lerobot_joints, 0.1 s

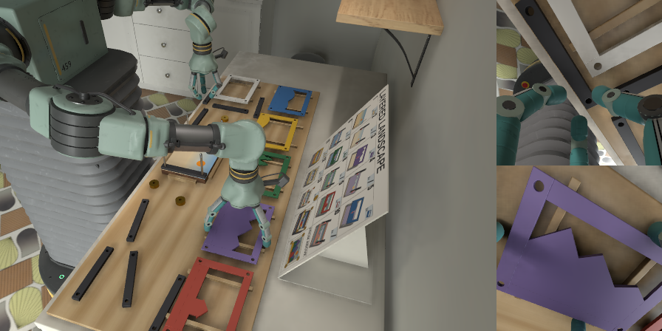R joints 91 25 -109 62 -106 88 -79, 624 -208 843, 0 0 -100, -1 -100 0, 142, tips 0 -84 145, 69 38 146, -69 39 146. L joints 68 64 -77 136 -138 112 33, 342 281 860, 1 0 -100, 100 -1 1, 30, tips 0 23 146, 20 -12 147, -20 -12 146. Torso joints 331. Base. Camera 770 -735 1499, -19 73 -66, 96 28 3
{"right_j1.pos": 91.2, "right_j2.pos": 24.6, "right_j3.pos": -109.1, "right_j4.pos": 62.1, "right_j5.pos": -105.9, "right_j6.pos": 88.0, "right_j7.pos": -79.1, "right_grip.pos": 100, "right_thumb_x.pos": 0.0, "right_thumb_y.pos": -84.2, "right_thumb_z.pos": 144.6, "right_index_x.pos": 68.9, "right_index_y.pos": 38.4, "right_index_z.pos": 145.9, "right_middle_x.pos": -69.1, "right_middle_y.pos": 38.6, "right_middle_z.pos": 145.8, "left_j1.pos": 68.3, "left_j2.pos": 64.3, "left_j3.pos": -76.8, "left_j4.pos": 135.9, "left_j5.pos": -138.1, "left_j6.pos": 112.0, "left_j7.pos": 33.5, "left_grip.pos": 21, "left_thumb_x.pos": 0.0, "left_thumb_y.pos": 22.8, "left_thumb_z.pos": 146.3, "left_index_x.pos": 19.7, "left_index_y.pos": -11.6, "left_index_z.pos": 146.7, "left_middle_x.pos": -19.9, "left_middle_y.pos": -11.5, "left_middle_z.pos": 146.4, "t1.pos": 331.5, "forward.pos": 0.0, "left.pos": 0.0, "turn_left.pos": 0.0}

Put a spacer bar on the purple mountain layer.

{"right_j1.pos": 91.2, "right_j2.pos": 24.5, "right_j3.pos": -109.1, "right_j4.pos": 62.1, "right_j5.pos": -105.9, "right_j6.pos": 88.0, "right_j7.pos": -79.0, "right_grip.pos": 88, "right_thumb_x.pos": 0.0, "right_thumb_y.pos": -75.1, "right_thumb_z.pos": 147.6, "right_index_x.pos": 51.9, "right_index_y.pos": 30.4, "right_index_z.pos": 150.9, "right_middle_x.pos": -52.1, "right_middle_y.pos": 29.6, "right_middle_z.pos": 150.7, "left_j1.pos": 68.3, "left_j2.pos": 64.3, "left_j3.pos": -76.8, "left_j4.pos": 135.9, "left_j5.pos": -138.1, "left_j6.pos": 112.0, "left_j7.pos": 33.5, "left_grip.pos": 21, "left_thumb_x.pos": 0.0, "left_thumb_y.pos": 22.8, "left_thumb_z.pos": 146.3, "left_index_x.pos": 19.8, "left_index_y.pos": -11.6, "left_index_z.pos": 146.6, "left_middle_x.pos": -20.4, "left_middle_y.pos": -11.7, "left_middle_z.pos": 146.3, "t1.pos": 331.5, "forward.pos": 0.0, "left.pos": -0.1, "turn_left.pos": 0.0}
